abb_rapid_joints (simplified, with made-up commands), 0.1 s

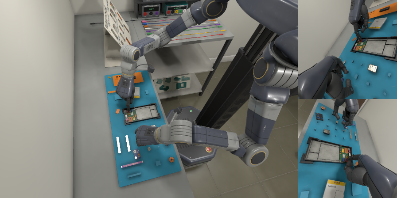R joints 23 45 -62 82 49 -77 -19, 498 -30 837, -9 -15 -99, 48 86 -17, 0, tips 33 78 94, 29 110 122, 5 40 64, -10 37 59, -22 38 55. L joints 70 32 -74 103 45 -75 -20, 467 205 847, 0 0 -100, -82 57 0, 7, tips 17 -31 106, 18 -62 108, 6 -44 74, -9 -40 66, -21 -39 59. Torso joints 576. Base. Camera 553 447 1518, -18 -55 -82, -97 24 5
T_ROB_R: MoveAbsJ [22.6,45.3,-62.3,81.6,49.2,-77.1,-19.2], v10, fine, tool0;
T_ROB_R: g_MoveTo 0.0;
T_ROB_R: Set_thumb [32.9,77.8,94.4];
T_ROB_R: Set_index [29.1,109.7,121.5];
T_ROB_R: Set_middle [5.3,40.4,63.9];
T_ROB_R: Set_ring [-9.6,37.4,58.9];
T_ROB_R: Set_little [-21.9,37.6,54.6];
T_ROB_L: MoveAbsJ [69.6,31.8,-74.5,103.2,45.2,-74.6,-20.0], v10, fine, tool0;
T_ROB_L: g_MoveTo 6.7;
T_ROB_L: Set_thumb [17.2,-31.3,106.5];
T_ROB_L: Set_index [17.9,-62.4,108.0];
T_ROB_L: Set_middle [6.3,-43.7,73.9];
T_ROB_L: Set_ring [-9.5,-39.8,66.2];
T_ROB_L: Set_little [-20.9,-38.9,59.2];
Set_torso [576.2];
Set_base [0.0,0.0,0.0];

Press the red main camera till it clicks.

T_ROB_R: MoveAbsJ [21.8,44.2,-63.2,78.7,47.8,-75.4,-20.0], v150, fine, tool0;
T_ROB_R: Set_thumb [33.0,77.7,94.8];
T_ROB_R: Set_index [28.1,108.9,121.2];
T_ROB_R: Set_middle [5.0,39.5,63.8];
T_ROB_R: Set_ring [-9.6,37.5,58.7];
T_ROB_R: Set_little [-22.2,37.4,55.3];
T_ROB_L: MoveAbsJ [68.9,32.3,-74.1,102.5,45.5,-74.4,-19.9], v30, fine, tool0;
T_ROB_L: Set_thumb [17.2,-31.4,106.5];
T_ROB_L: Set_index [17.3,-62.6,107.6];
T_ROB_L: Set_middle [6.3,-43.5,73.3];
T_ROB_L: Set_ring [-9.6,-39.8,66.4];
T_ROB_L: Set_little [-21.5,-39.2,58.5];
Set_torso [575.3];
Set_base [0.1,0.1,0.0];
